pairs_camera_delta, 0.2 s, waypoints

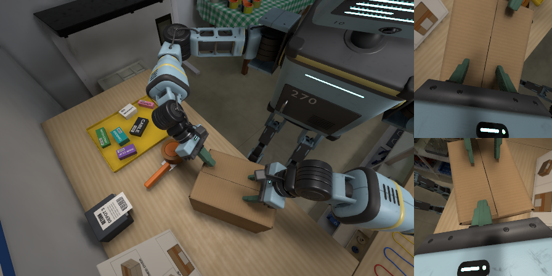R 13 81 610, 59 70 40, -39 68 -62, 0. L 134 156 576, -48 31 82, 34 -80 49, 60. Base. Camera 782, 0 -52 -85

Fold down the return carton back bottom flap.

R: position x=-14 y=-22 z=-26 rotation rx=-0.9 ry=-0.3 rz=+0.2 grip=+1 | L: position x=+1 y=-1 z=+1 rotation rx=+0.1 ry=+0.6 rz=-0.3 grip=+15 | base forward=+0 left=+0 turn_left=+0.0
